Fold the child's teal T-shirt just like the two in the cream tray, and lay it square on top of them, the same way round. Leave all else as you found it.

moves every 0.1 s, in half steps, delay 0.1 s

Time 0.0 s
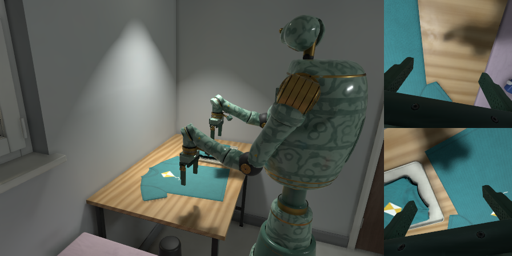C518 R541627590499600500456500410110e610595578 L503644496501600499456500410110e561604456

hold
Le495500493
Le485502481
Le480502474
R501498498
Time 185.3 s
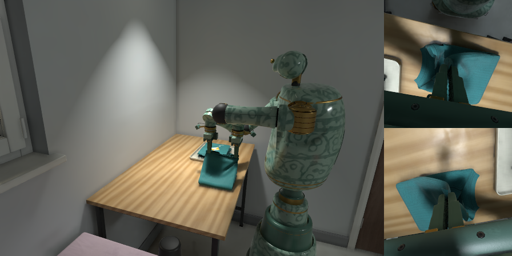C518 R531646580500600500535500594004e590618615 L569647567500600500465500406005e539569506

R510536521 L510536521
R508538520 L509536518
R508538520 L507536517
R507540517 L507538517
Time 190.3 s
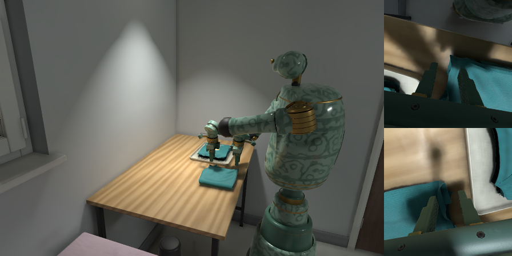C518 R538664597505599513534486593035e601627615 L576664584505599513466513407035e546586514

R499482497 L499482497
R499488497 L499486497
R499492497
L501498498
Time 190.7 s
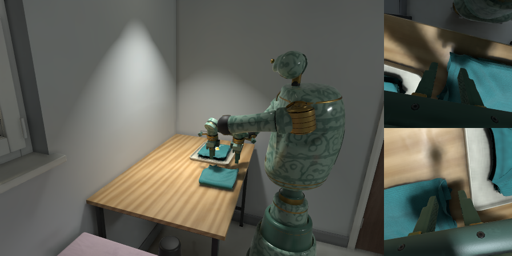C518 R538660597505599513534486593035e600625617 L575661583505599513466514407035e545583513

hold
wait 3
R503500499
hold
R501500498
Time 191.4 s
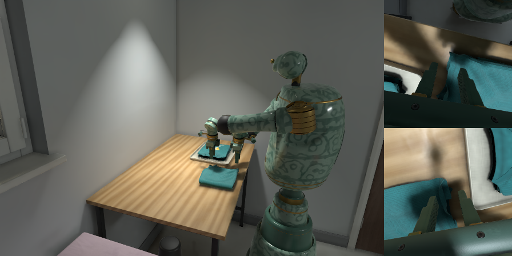C518 R538660596505599513534486593035e600624617 L575660583505599513466513407035e545583513

hold
hold
R497496492500500500503 L497496492
R496494482 L494494481500500500503
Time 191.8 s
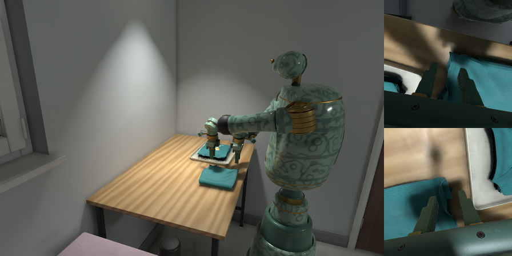C518 R538660596505599513534486593035e600625617 L575660583505599513466513407035e545583513

R490492470497500501500 L489492469499500502500
R486490461 L486492461497500501500
R483488451496500503500 L480490451495500502500
R480488443496500503505 L477488443495500502504
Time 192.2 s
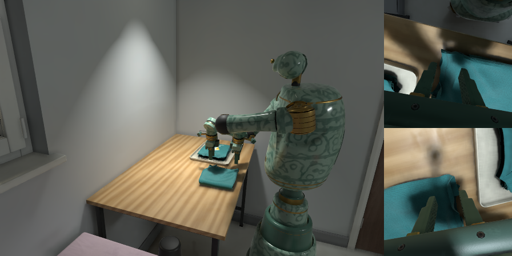C518 R536659591505599511534488593038e597624614 L573659577504599512466513407038e542581509

R480490438495500502500 L477488439495500502500
R478492437495500502500 L477492439495500502500
R477494439495500502500 L476496441495500502500e480492451
R477496439496500503500 L475496440495500502503
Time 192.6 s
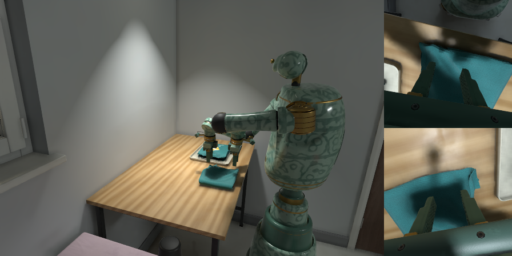C518 R532657580504600509534491593043e592623605 L569657567503600509465510407042e537577500

R478498437496500503500 L476498438495500502500
R478500433495500502504e486494443 L477502436495500502500
R479502431494500504500e488492440 L475504435495500502500
R478504433494500504500 L475504435495500502500
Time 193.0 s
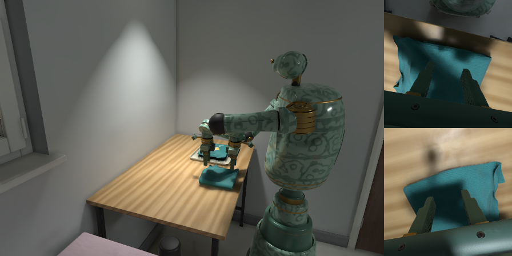C518 R527656565502600505535494594047e588622593 L563657552502600505465506406045e533575489

R477506434 L476506438495500502500
R480506443496500503500 L480506447495500502503
R487504464e493490474 L486504466
Re492494507
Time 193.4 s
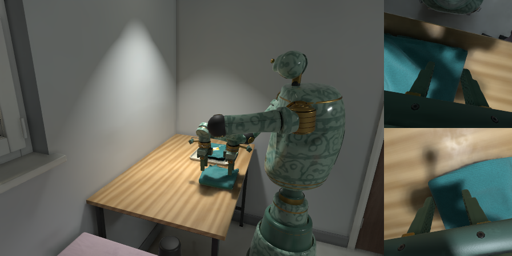C518 R522657552501600502535498594047e586619580 L558658540501600502465502406046e532574478

R499500497e492496516 L499502497
R495506484497500501500e494494495 L495508484497500501500
R490516468 L490516470
R491528466497500501500 L489526469
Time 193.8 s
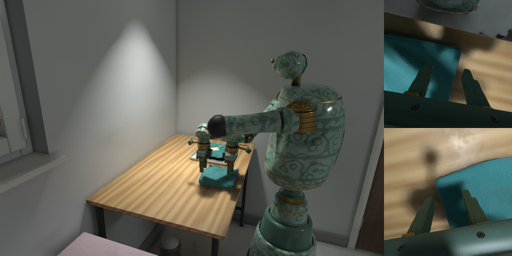C518 R521658550500600501535499594047e584618581 L557659538500600501465501406048e531574476

R494536477 L493536478
R496532487 L496534487
R497524492e500498491 L499524493
L500512496
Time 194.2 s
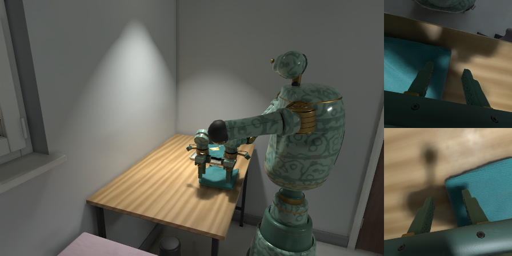C518 R519664544501600500535500594047e585617573 L555665532500600500465500406048e532578471

R500504500 L501504498
hold
hold
R500498500
Re495498511
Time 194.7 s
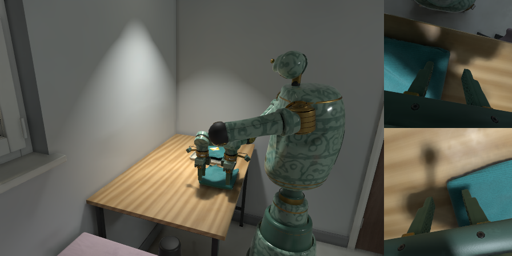C518 R519667543500600500535500594047e585617573 L555667531500600500465500406048e532579471

Re491496518
R502502501e491496518 L500502500
R503510499503500499500e496498507 L500510500
R504520500e500500496 L500520500503500499500
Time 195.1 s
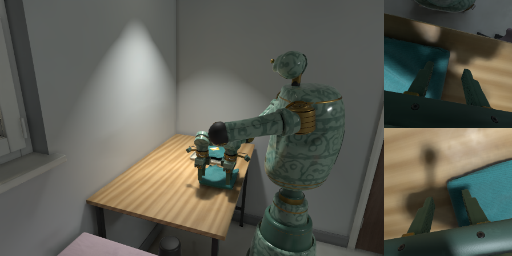C518 R519667543500600500535500594047e584616576 L555667531500600500465500406048e532580471

R504524500503500499500 L500524500
R504524502503500499500 L500524500503500499500
R504524502503500499500 L501524503504500497500
R504524500503500499500 L501524503505500498500
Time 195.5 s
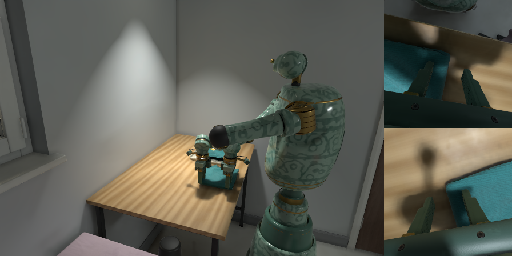C518 R519672543501600502535498594047e584616575 L555672531501600502465502406048e533583470

R505524498503500499500 L502524501
R504520500503500499500e497496496 L500520500503500499500
R502512501503500499500e496496500
Re497498501
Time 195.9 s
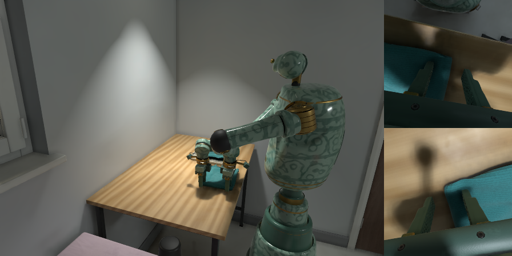C518 R520676543502600504535496594047e584616573 L555677532502600504465504406048e534587469

L500500500
hold
hold
R500502500 L502502501
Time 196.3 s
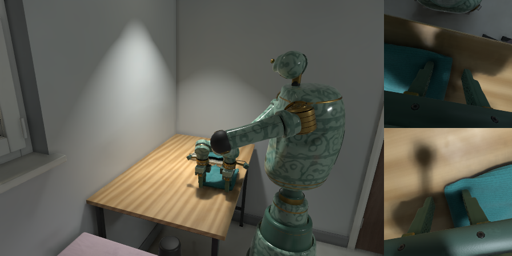C518 R520677543502600505535495594047e584616573 L555677532502600505465505406048e534587469

hold
R500502500 L500502500
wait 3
R500502500
R500504500
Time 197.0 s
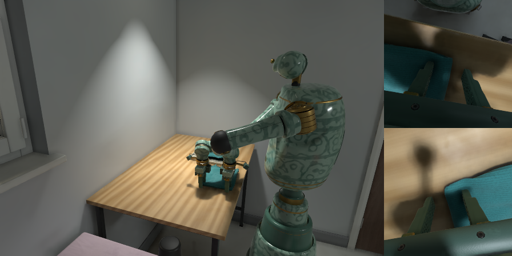C518 R520677543502600505535495594047e584615573 L555678532502600505465505406048e534588469

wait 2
R500504500
hold
R501504498
hold
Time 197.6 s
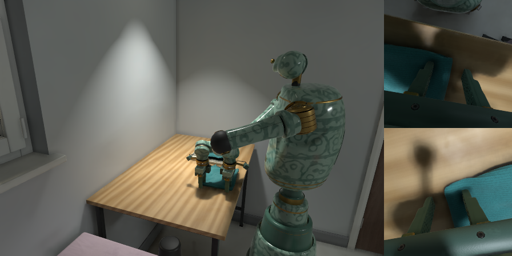C518 R520678543502600505535494594047e584615572 L555678532502600505465505406048e534588469

R502504501
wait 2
R502504501500500500497 L502502501502500501496
R503504504 L503504504504500500491
R503506504500500500495 L503504504
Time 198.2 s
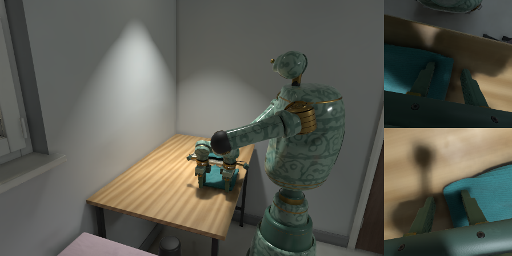C518 R520678543502600506535494594044e584615572 L555678532502600506465506406039e535588469

R503506504501500498490 L502504505503500499495
R503504504 L502502505503500499500
R503506504500500500494 L500502504503500499494
R504506506 L503500504
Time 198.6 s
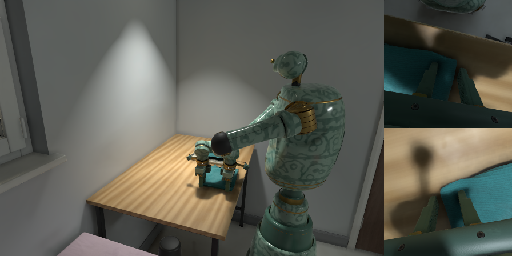C518 R520678544503600507535493593028e584615573 L555679533503600508466508406028e535589468

R504506506500500500494 L503500504500500500492
R504506506 L502500505
R504506506500500500493 L500502504500500500495
R504506506 L502502505
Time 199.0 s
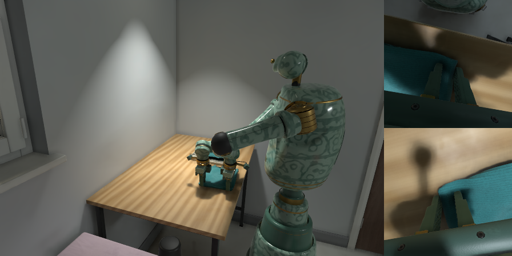C518 R521678545502600507535493593017e584616573 L556678534503600508466509407016e535589469

R504506506498500499493 L502502505498500499494
R504506506 L502502505
R504506509500500500496 L502502505500500500495
L504502506
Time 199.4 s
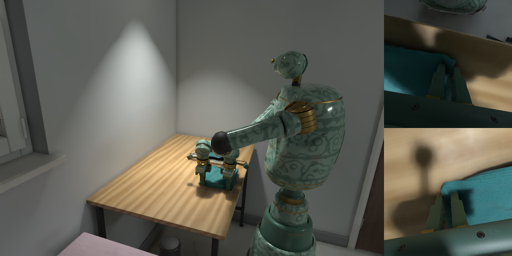C518 R521678546502600506535493594011e584617575 L556678535503600508466508406011e535589470

R504508509 L504504506
R504506509 L504504506
R503506511 L503502508
hold
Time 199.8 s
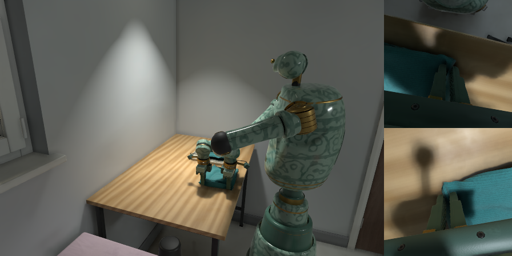C518 R521678547502600506535493594008e585618576 L556678536503600508466508406008e535589471

hold
hold
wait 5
R503502504 L502498501
R503496504 L502492501
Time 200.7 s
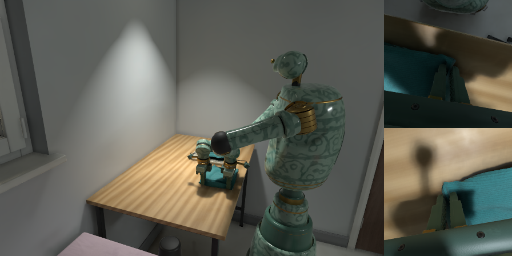C518 R521678547502600506535493594008e585618576 L557678536503600508466508406008e535589471

R501488503500500500500 L502486501497500501500
R501480503498500499500 L500478500
R500470500497500501500 L500472500497500501500
R500464500497500501500 L500466500497500501500
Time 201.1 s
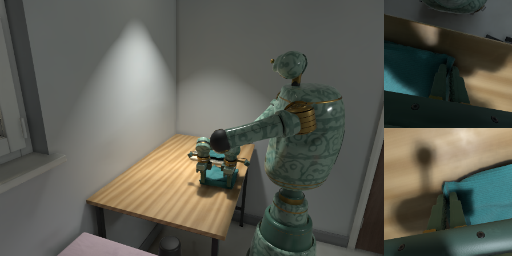C518 R522674548502600505535494594007e585618577 L557675536502600507466507406007e534587472

R499462497497500501500e499500506 L502462501495500502500
R501462498497500501500 L500462500
R501462498497500501500 L501464498496500500500
R498462499497500501500 L501464498496500500500
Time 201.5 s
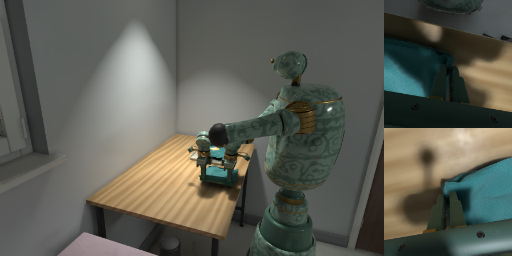C518 R522668547501600504535496594007e585619579 L557668536501600504466505406007e533582473

R500464500 L501464498
R500462500497500501500 L500462500497500501500
R499460497 L500462500496500503500
R499462497497500501500 L500462500
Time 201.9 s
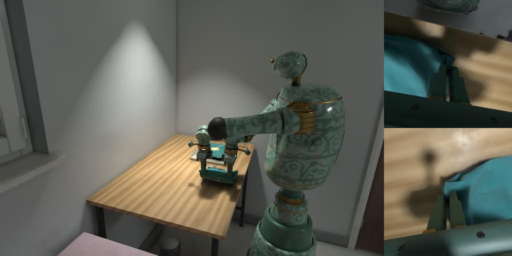C518 R521659547500600502535498594007e583617582 L556659536501600502466502406007e532576474

R500464500497500501500 L501464498497500501500
R500462500497500501500 L499462497
R498462499497500501500 L501462498496500500500
R498462499497500501500 L500462500496500500500
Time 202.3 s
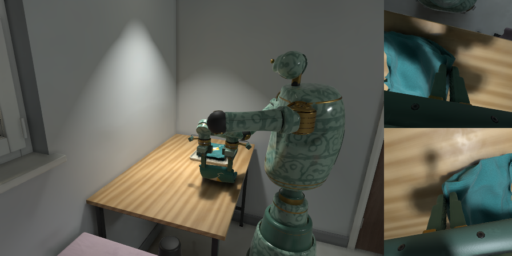C518 R521651547500600500535500594007e581615585 L556651536500600500466500406007e531569474

R498462499497500501500 L500462500
R500462500497500501500 L498462499497500501500
R499462497496500500500 L499462497496500503500
R499460497 L499462497
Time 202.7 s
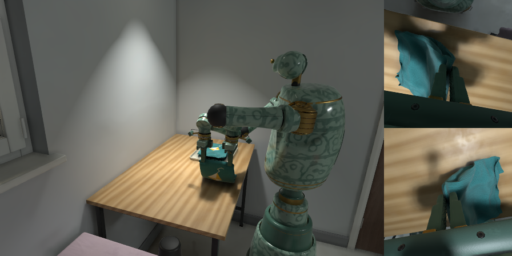C518 R521643547499600498535502594007e579612587 L556643536499600498466498406007e531562475

R498462499497500501500 L499462497497500501500
R498462499 L499462497497500501500
R497462496497500501500 L499462497497500501500
R497462496 L497462496
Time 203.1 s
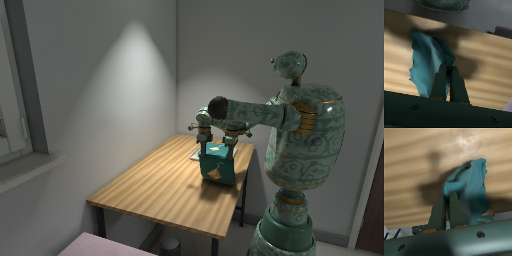C518 R520635546498600496534504594007e576608589 L555636535498600496465496406007e531555475

R496462495497500501500 L496464495497500501500
R496462495 L496464495
R496462495497500501500 L497462496497500501500
R496462495 L496462495
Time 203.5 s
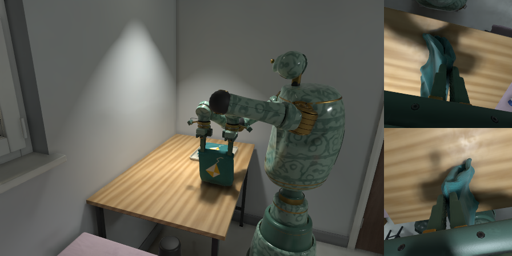C518 R520628545498600495534506594007e573604590 L554629534498600495465494406007e532549474

R496464495 L496462494497500501500
R496464495497500501500 L495464493e506480492
R494462495 L494464495497500501500e505484491
R494464495 L492464494e506478488
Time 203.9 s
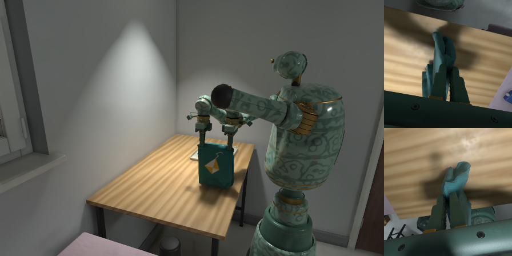C518 R518621545498600493534507594007e570598590 L554621533497600494465493406007e534543472

R494468495 L494468495498500499500e508476493
R494474495497500501500 L496474495498500499500e506480492
R495478497 L497480496e505488496
R496484498 L497486496497500501500
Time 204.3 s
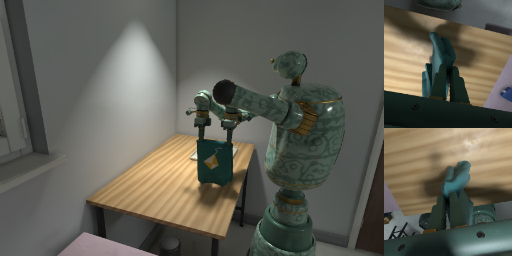C518 R517614543497600492534509594007e568593589 L552614532497600492465492407007e535539470

L499492497
hold
hold
hold
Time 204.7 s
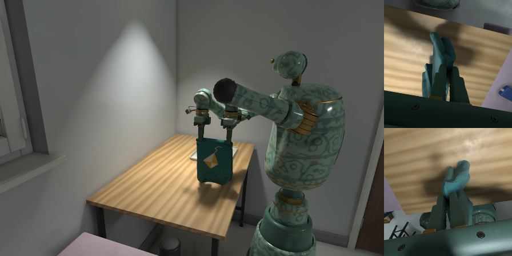C518 R516612543497600492534509593007e567592589 L551613532497600491465491407007e535538470

hold
hold
hold
hold
hold
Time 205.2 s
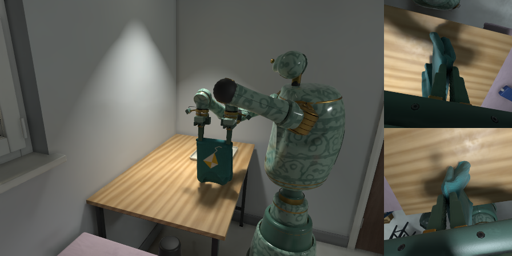C518 R516612543497600492534509593007e567592589 L551613532497600491465491407007e535538470

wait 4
R500498496 L500498496
R497498492497500501500 L496498491497500501500
R494498486494500504500 L492498485494500504500
R490498479491500504500 L490498479491500504500
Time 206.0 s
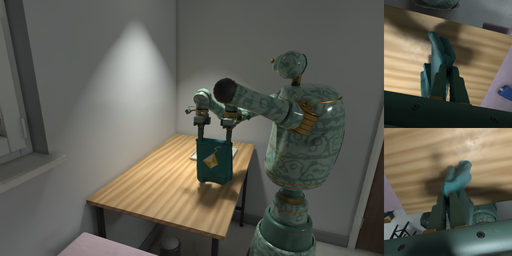C518 R516612542497599490534510593007e567592588 L551613530497599490465490407007e535538469

R488496476488500505500 L490496475489500503500
R486496470488500505500 L486496470487500504500
R485498468487500504500 L485496468486500506500
R484498469486500506500 L485496468486500506500
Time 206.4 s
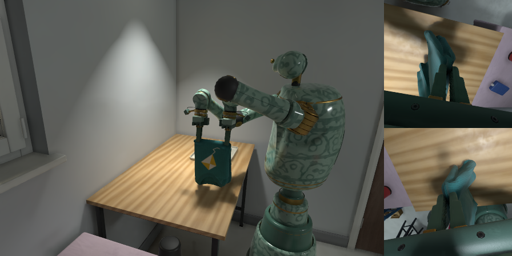C518 R514612538494598483534518592007e569594583 L548612526494598483466482408007e536535468

R486496470486500506500 L485496468487500504500
R486496470487502507500 L484496469487500504500
R487498473488502505500 L487496473488500505500
R490498477491500504500 L491498478489500503500
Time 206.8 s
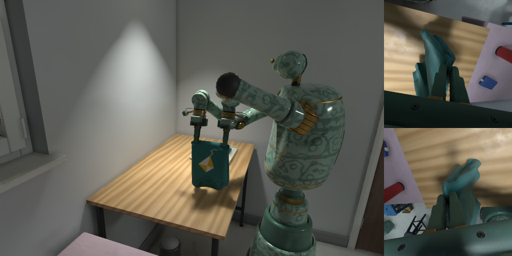C518 R510611531490596474533528590007e570596576 L545612519491596474467472410007e538532468

R493496483494500504500 L493498483492500503500
R495498488494500504500 L495498488494500504500
Re499500502
R501498498
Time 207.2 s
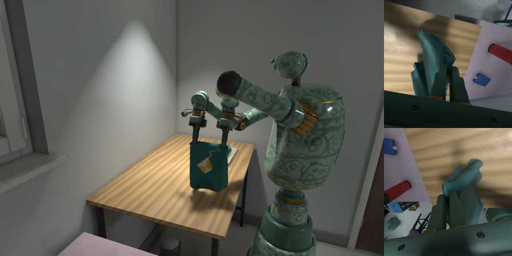C518 R508611527488594468533534588007e571597572 L543612515488594468467466412007e538531468

hold
hold
hold
L500498500
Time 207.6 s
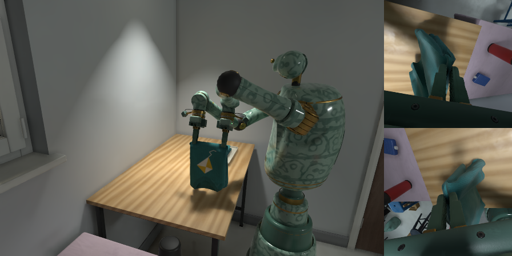C518 R508611527488594468533535588007e571597573 L543612515488594468467466412007e538531468

B501495500
B503485500
B505473500
B507463500
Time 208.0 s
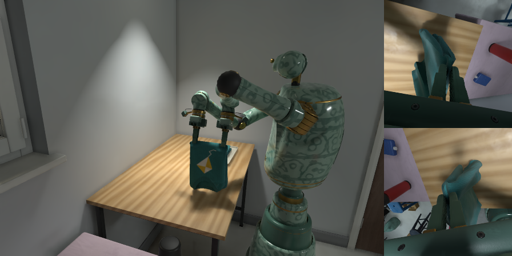C518 R509611530488594468533534588007e571597576 L543612518488594468467466412007e538531470

B509454500
B510446500
B511440500
B512434500
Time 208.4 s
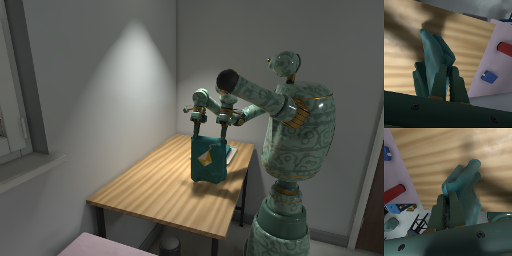C518 R510611551488594468533534588007e573597594 L545612539488594468467466412007e540531489

B513431500
B513432499
B513433499
B512435500
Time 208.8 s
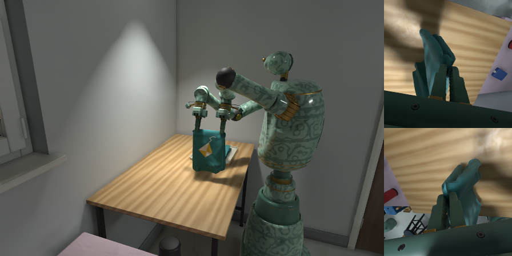C518 R512611577488594468533535588007e575597622 L547612565488594468467466412007e542531517

B511441500
B510447500
B509455500
B507465500
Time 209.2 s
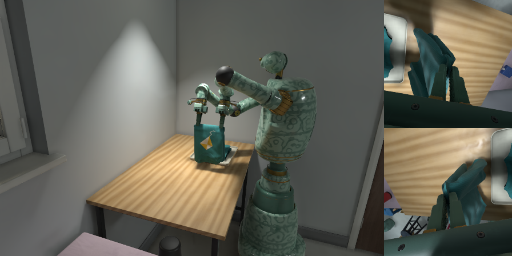C518 R514611605488594467533535588007e577597648 L549611593488594468467466412007e544531543

B504476500
B502487500
hold
hold
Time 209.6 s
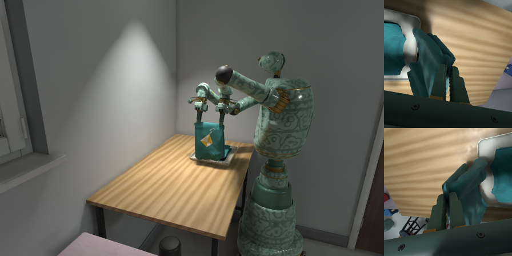C518 R515611614488594467533535588007e578597659 L550612602488594468467465412007e545531554

hold
hold
hold
hold
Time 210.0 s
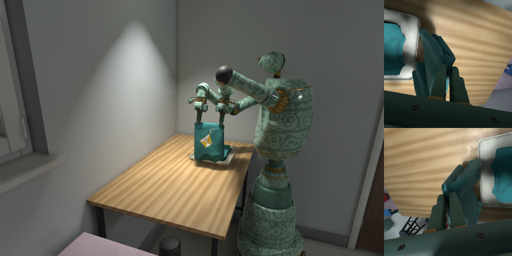C518 R515611613488594468533535588007e578597659 L550612601488594468467466412007e545531554

hold
hold
hold
hold
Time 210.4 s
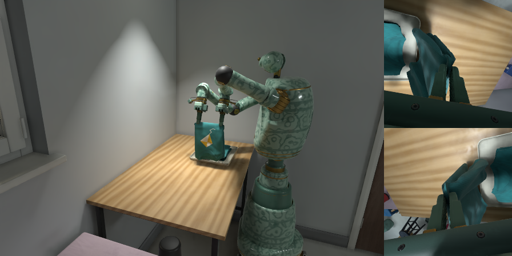C518 R515611613488594468533535588007e578597659 L550612601488594468467466412007e545531554

hold
hold
hold
hold
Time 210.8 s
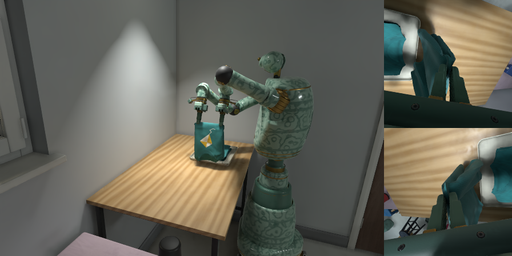C518 R515611613488594468533535588007e578597659 L550612601488594468467466412007e545531554

hold
hold
hold
hold
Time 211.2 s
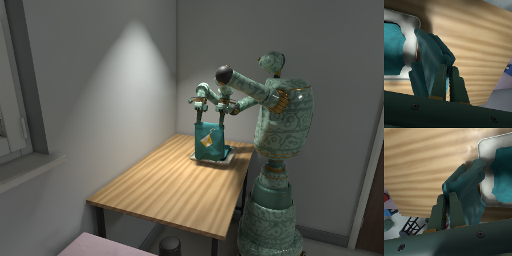C518 R515611613488594468533535588007e578597659 L550612601488594468467466412007e545531554

hold
hold
hold
R501502503 L501502503
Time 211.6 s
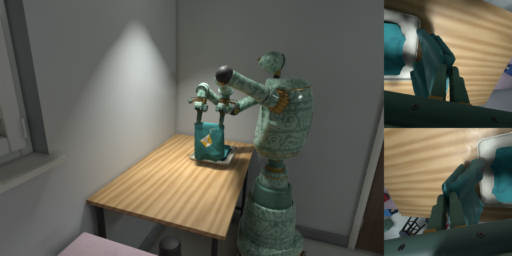C518 R515611613488594468533535588007e578597659 L550612601488594468467466412007e545531554

R501504507 L502506505
R501508512 L502510510
R502512514 L502512514
R504514518 L504514518
